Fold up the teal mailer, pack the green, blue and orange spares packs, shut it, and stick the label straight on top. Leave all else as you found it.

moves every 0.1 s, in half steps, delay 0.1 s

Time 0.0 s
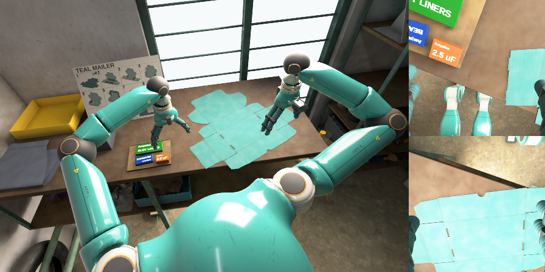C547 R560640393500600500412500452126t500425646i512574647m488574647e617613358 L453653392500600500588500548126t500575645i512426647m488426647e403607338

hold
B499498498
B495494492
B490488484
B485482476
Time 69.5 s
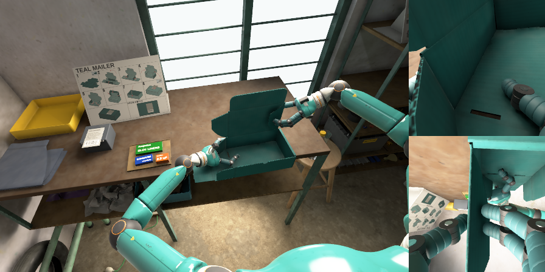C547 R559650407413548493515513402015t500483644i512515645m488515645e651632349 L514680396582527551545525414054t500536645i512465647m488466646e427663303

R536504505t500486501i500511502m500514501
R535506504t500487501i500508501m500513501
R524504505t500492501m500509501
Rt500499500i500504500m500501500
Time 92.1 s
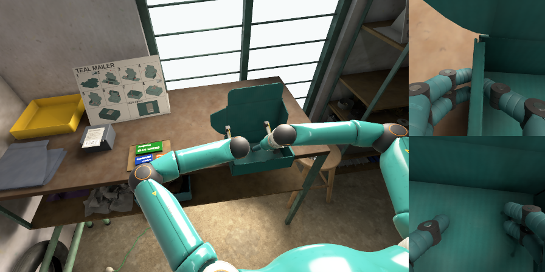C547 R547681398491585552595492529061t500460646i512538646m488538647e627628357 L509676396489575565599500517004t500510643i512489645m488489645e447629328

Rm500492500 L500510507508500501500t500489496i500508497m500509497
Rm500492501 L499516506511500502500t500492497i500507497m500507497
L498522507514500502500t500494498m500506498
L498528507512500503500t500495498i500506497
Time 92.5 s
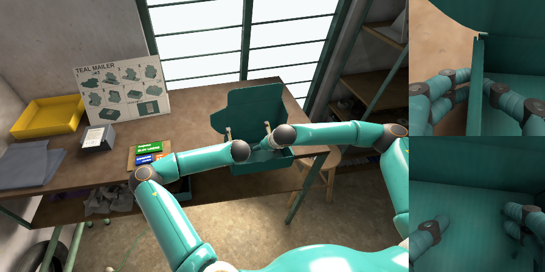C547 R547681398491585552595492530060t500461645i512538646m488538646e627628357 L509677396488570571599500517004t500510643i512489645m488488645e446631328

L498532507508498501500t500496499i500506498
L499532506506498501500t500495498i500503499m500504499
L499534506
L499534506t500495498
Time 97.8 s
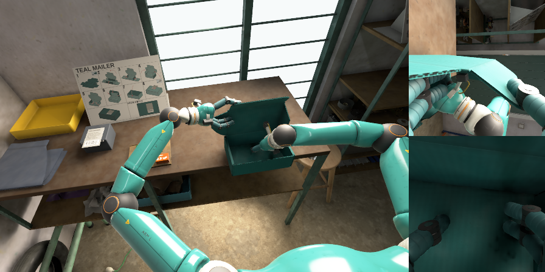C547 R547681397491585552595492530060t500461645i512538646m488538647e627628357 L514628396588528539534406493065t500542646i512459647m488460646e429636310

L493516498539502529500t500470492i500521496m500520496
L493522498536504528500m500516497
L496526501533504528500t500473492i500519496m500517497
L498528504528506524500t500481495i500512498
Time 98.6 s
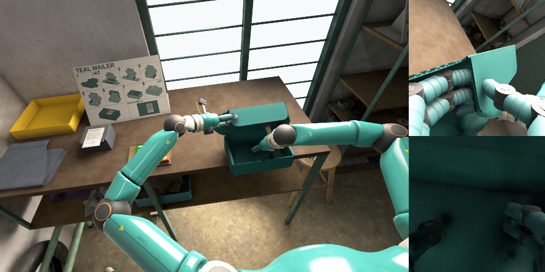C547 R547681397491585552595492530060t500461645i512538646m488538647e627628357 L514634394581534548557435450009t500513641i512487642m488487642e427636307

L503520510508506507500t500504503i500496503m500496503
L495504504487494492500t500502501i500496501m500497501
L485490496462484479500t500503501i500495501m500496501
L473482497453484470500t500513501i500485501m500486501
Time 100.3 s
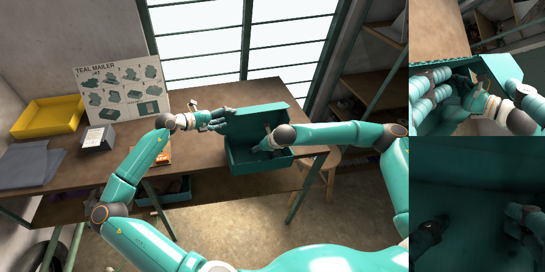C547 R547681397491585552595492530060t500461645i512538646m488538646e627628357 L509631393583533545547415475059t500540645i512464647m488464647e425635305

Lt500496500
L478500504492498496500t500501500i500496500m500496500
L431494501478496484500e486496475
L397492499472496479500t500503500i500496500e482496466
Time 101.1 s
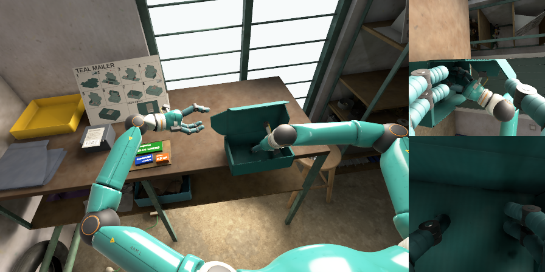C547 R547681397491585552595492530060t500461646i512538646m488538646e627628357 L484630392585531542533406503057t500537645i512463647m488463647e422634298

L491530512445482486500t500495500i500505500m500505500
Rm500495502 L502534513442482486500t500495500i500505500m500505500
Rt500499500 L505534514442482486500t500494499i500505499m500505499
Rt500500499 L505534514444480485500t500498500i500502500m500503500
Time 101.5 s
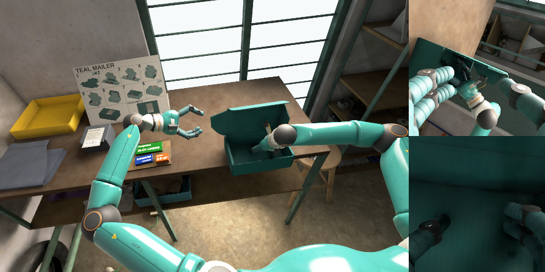C547 R547681397491585552595492530060t500461646i512538646m488538646e627628357 L483636394584538538522411541048t500533645i512468647m488467647e423633300

L505534514444480485500t500494499i500505499m500505499
L505534514442480486500t500501500i500501500m500500501
Rt500500501 L505534514442480486500e512494523
L505534514442482486500t500503501e515494524
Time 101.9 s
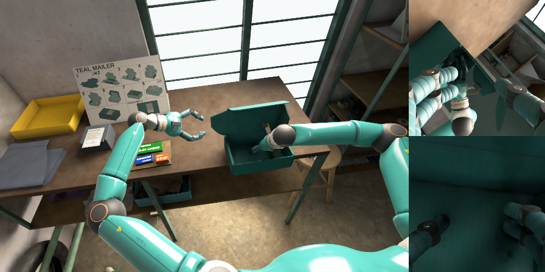C547 R547681397492585552595491530060t500461645i512538646m488538646e627628357 L484643396583545532504437577042t500530645i512471646m488471647e425633304

L505534514444482485500
L514536515445482486500i500499500m500500499
L526538515450482487500
L549536516463486490500
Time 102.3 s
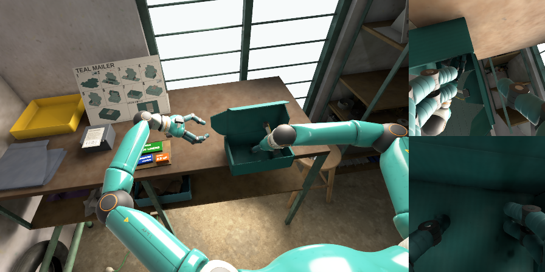C547 R547681397491585552595491530060t500461645i512538646m488538647e627628357 L486650398584548524488474596045t500532646i512470646m488470647e429633310

L575538517481494494500
L572532509
L538518491
L512506476
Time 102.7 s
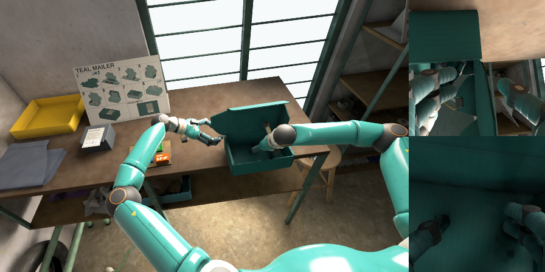C547 R547681397491585552595491530060t500461645i512538646m488538647e627628357 L500657399585548521483487598045t500532646i512470646m488470646e432635315

L505502469
L509502468
L516502471
L524502475t500497499
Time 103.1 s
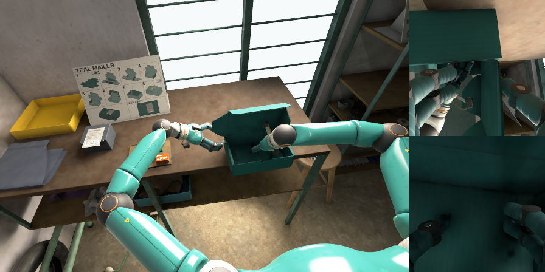C547 R547681397491585552595491530060t500461645i512538646m488538647e627628357 L502657392585548522482487597048t500535646i512470646m488470646e428635309

Rt500499501m500495501 L530500480t500495499
L535500487t500494499
Rm500495501 L535500494t500494499
L530500497e505490506
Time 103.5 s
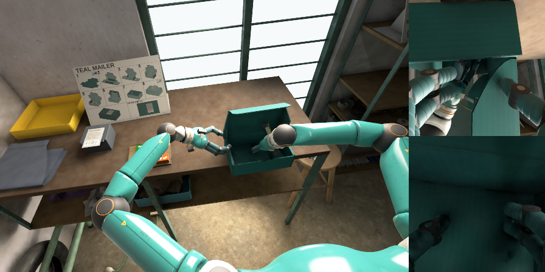C547 R547681397491585552595492530060t500461646i512538646m488538647e627628357 L507657388585548523481487597047t500534645i512470646m488470646e427634307

Lt500494499e504494505
L510500503
Rm500495501 Lt500497500
hold
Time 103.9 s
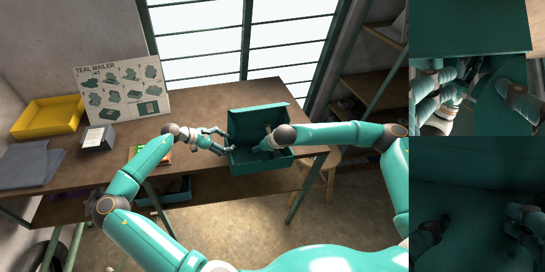C547 R547681397491585552595492530060t500461646i512538646m488538647e627628357 L509657387585548522482487597042t500529645i512470646m488470646e427633307

Rt500498501 L498500504t500499501
L461486501t500500501
L421470504t500501501
L412468518t500502500
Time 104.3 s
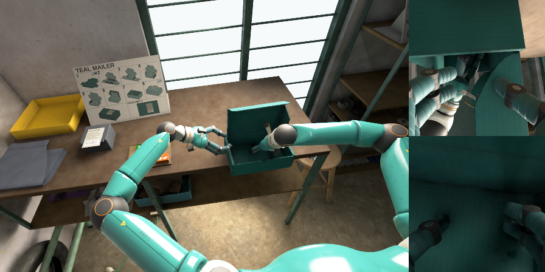C547 R547681397490585552595492531060t500461646i512538646m488538646e627628357 L501653387585548522482487598042t500529646i512470646m488469646e426632304

Rm500496501 L425472536t500503500
L451480561
Rt500498500 L476484578
L511496574
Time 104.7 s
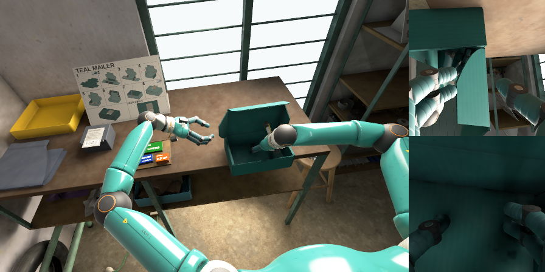C547 R547681397490585552595492531060t500461646i512538646m488538646e628628357 L490648396585548521483487598045t500531646i512470646m488469646e428632309

L537502557
L552504516
L554504482e488490487
L548502477
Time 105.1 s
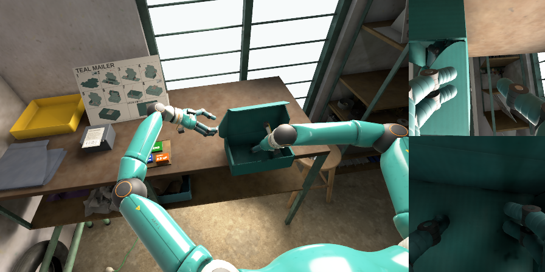C547 R547681397491585552595492530060t500460645i512538646m488538646e627628357 L499648402585548521483487598045t500531646i512470646m488470646e435632317

L546502488
Rt500499501m500497502 L544504499
L545504507t500498500i500502500m500500501
L553506508t500495499i500503500m500502501
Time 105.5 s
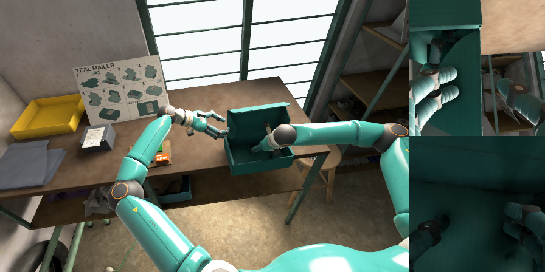C547 R547681397491585552595492530060t500461645i512538646m488538646e627628357 L509648400585548521483487598044t500531646i512470646m488471646e435631318

L558510507t500489498i500507499m500506500
L542508509t500487496i500509498m500509498
L521504512t500495499i500504499m500505499
L511502512t500496499i500504500m500506499
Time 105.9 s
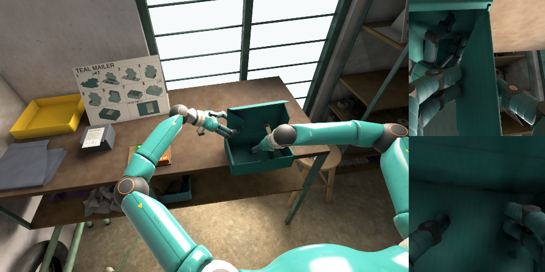C547 R547681397491585552595492530060t500461645i512538646m488538646e627628357 L517649401585548521483487598029t500522643i512477645m488475646e438632320

L510500510t500497500i500503500m500506499
L506500511t500495500i500504500m500506500
L504502512t500494499i500505499m500506499
Rt500498501 L502502513t500493499i500505499m500507499
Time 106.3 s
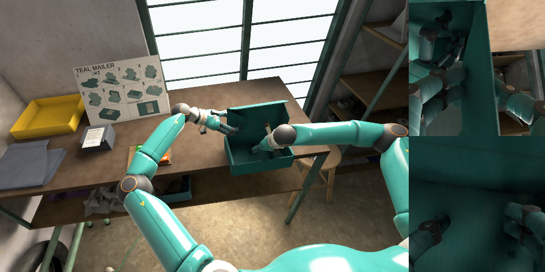C547 R547681397491585552595492530060t500461645i512538646m488538646e627628357 L519648402585548521483487598022t500519643i512480645m488479645e439632322

L503502510t500493498i500506499m500508498
L500502510t500493498i500506499m500509498
L498502511t500493498i500507499m500509498
L498502514t500492498i500507498m500508498
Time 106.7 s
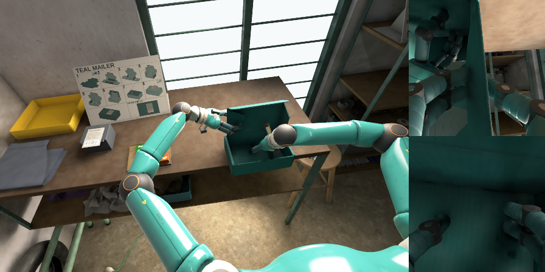C547 R547681397491585552595492531060t500461646i512538646m488538646e627628357 L519648404585548521483487598012t500513642i512485644m488485645e441632323

L496500515t500492498i500508498m500508498
L497500512t500493498i500509497m500507498
L499502506t500492497i500511497m500508498
L500502500t500491496i500512496m500509497
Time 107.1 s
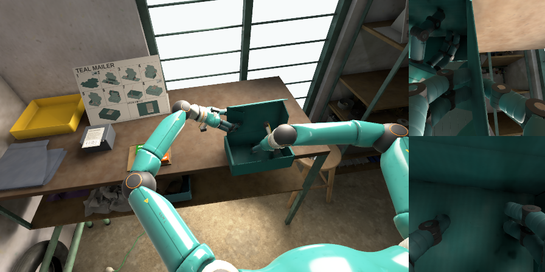C547 R547681397491585552595492531060t500461646i512538646m488538646e627628357 L519648405585548521483487598005t500510642i512487645m488488644e442632324

L501504494t500492497i500509497m500507498
Rt500497500 L500504493t500497499i500502499m500502499
L496504495t500500499i500499500m500499500
L493504498t500501500i500497500m500498500
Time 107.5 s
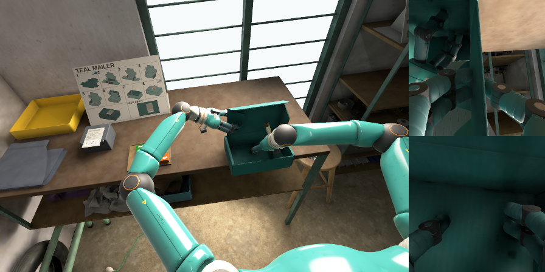C547 R547681397491585552595492530060t500461645i512538646m488538646e627628357 L519648404585548522483487598006t500511643i512488645m488488645e441632323

L489504496t500499499i500499499m500500499
L484504495t500499499i500498499m500500499
Rt500498501 L478504494t500502499i500496500m500498499
L471504491t500510500i500491501m500491500
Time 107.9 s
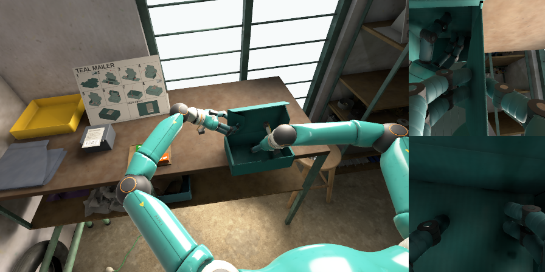C547 R547681397491585552595492530060t500460645i512538646m488538646e627628357 L516648402585548522483487598013t500515644i512485644m488485645e438632321

L468504491t500509501i500494502m500493501
Rt500498501 L464504492t500515501i500490502m500487501
L465504493t500512501m500488501
Rm500498501 L478504497t500506501i500494501m500489501
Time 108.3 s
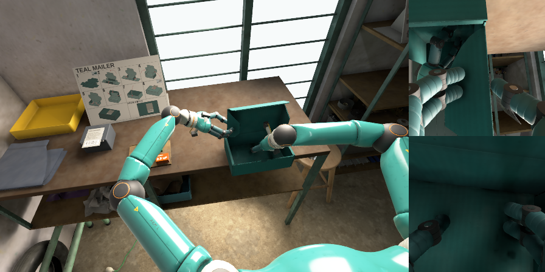C547 R547681397491585552595492530060t500461645i512538646m488538646e627628357 L509648399585548522482487598034t500527644i512477646m488474646e435632318

Lt500500501m500498500
Li500498500m500503500
hold
Lm500504500
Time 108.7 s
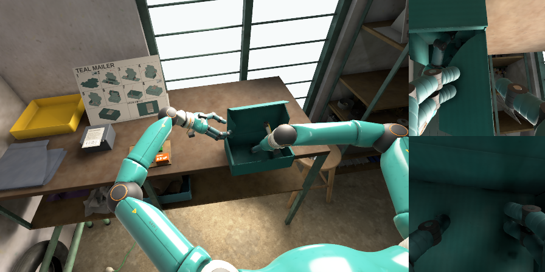C547 R547681397490585552595492531060t500461645i512538646m488538646e627628357 L507649399585548521483487598041t500529645i512473647m488470646e434632316

Lm500503500
Rm500497502 L482502496t500508500i500492500m500494500
L442504479t500510500i500490500m500490500
L417504459505510506500e467488455
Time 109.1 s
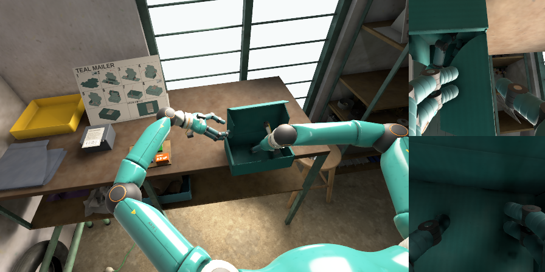C547 R547681397490585552595492531060t500461645i512538646m488538646e627628357 L504648397585548522483487598046t500532646i512469647m488470646e433632315

Rm500498502 L424502445513530520500
L445500436521544532500m500498500
L456502428523550535500
L460502423522550536500
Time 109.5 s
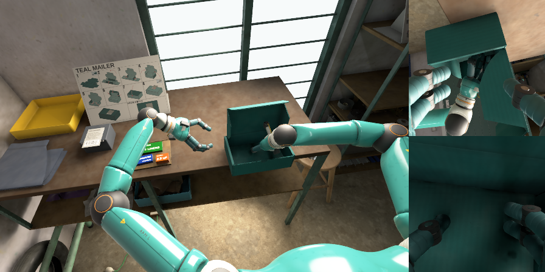C547 R547681397491585552595492531060t500461646i512538646m488538646e627628357 L489649384580560509509474596059t500539645i512463646m488462646e428629308

L461500421522550536500
L463500420522550536500
L464502422521550534500
L464500422522550533500
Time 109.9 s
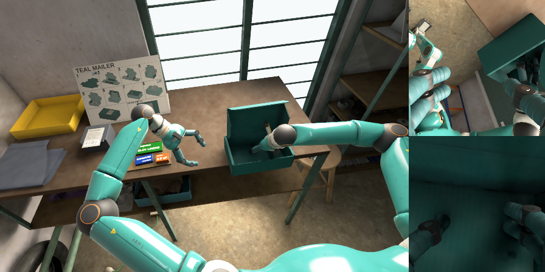C547 R547681397491585552595492530060t500461646i512538646m488538646e627628357 L479649363559581494555466576060t500539645i512463646m488462646e424623298

L463500420522550533500
R508534501493502498500 L463502420521550534500
R510510507493504498500 L463502420521550534500
R500496507500512507500 L463500420522550533500
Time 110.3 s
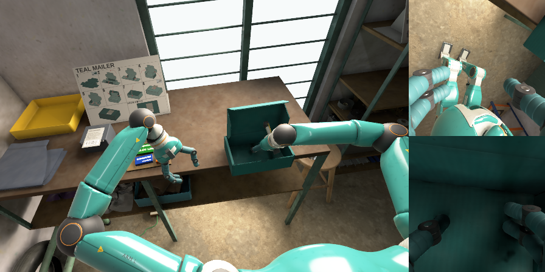C547 R548681398492586550595491530061t500459646i512538646m488536647e627627357 L469650345533594492586473543060t500539645i512463646m488462646e420619285

R472492503517528522500 L465500416523550535500
R449494505525536531500t500501499m500501500 L464500412522548536500
R447498522523532528500t500502499m500502499 L463500413522548533500
R462498536517522520500 L471502431517540527500e503490410
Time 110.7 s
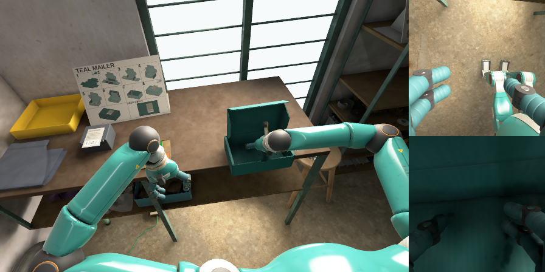C547 R540679400490577563599504510061t500459646i512538646m488536648e623629358 L462650329509600502599491510060t500539645i512463646m488462646e418615271

R479500536507510510500m500502499 L487502465507520512500
R491502542m500501499 L497502492500506503500
R495502554 L500502503
R494500559
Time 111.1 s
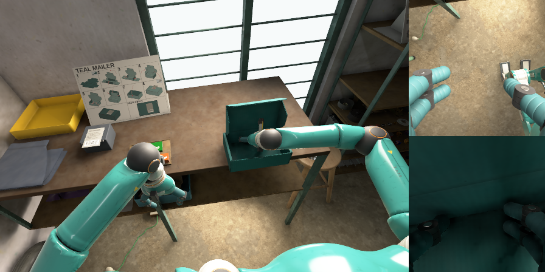C547 R536679410490573567599510503060t500461645i512538646m488538646e616632359 L458650322500600507600500495060t500539645i512463646m488462646e418614259

R491500562501502502500
R492500563
R492500563
R493500558
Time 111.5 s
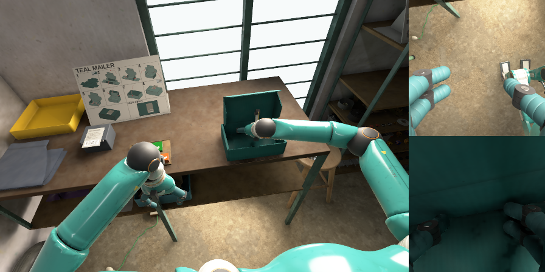C547 R535679422491573567599511502060t500461645i512538646m488538646e613634359 L458650322500600507600500495060t500539645i512463646m488462646e418614259

R493500548502502499500
R497500537
R498500524
R498500514
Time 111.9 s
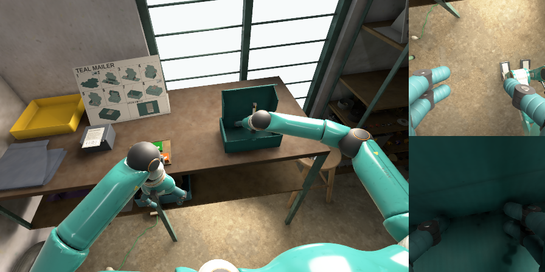C547 R534679432492573567600510501060t500461645i512538646m488538646e607635359 L458650322500600507600500495060t500539645i512463646m488462646e418614259

L500500500
hold
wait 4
R502500499 L499498498
R502498496 L499496496
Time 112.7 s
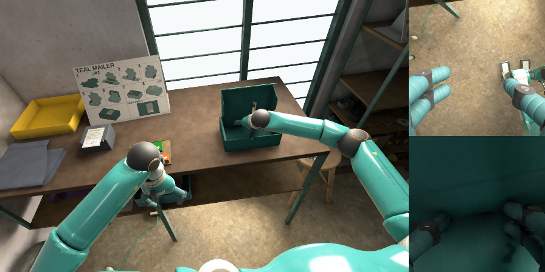C547 R533679433492573568599510501060t500461645i512538646m488538646e606635359 L458650322500600507600500495060t500539645i512463646m488462646e418614259

hold
L500500500
hold
Lt500501500i500499500m500499500
R506492478497498500500 Lt500509500i500490500m500491500
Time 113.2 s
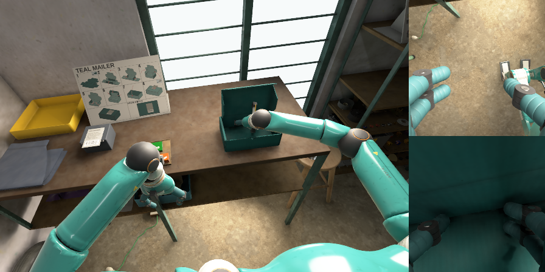C547 R534679432492573568599510501060t500461645i512538646m488538646e606635359 L458650322500600507600500495060t500539645i512463646m488462646e418614258

R520476443496496498500e544472499 Lt500517500i500482500m500483500
R533452431491494494500 Lt500522500i500476500m500476500
R542436436483490488500 Lt500528500i500473500m500473500
R548428444479488486500 Lt500520501i500479500m500479500
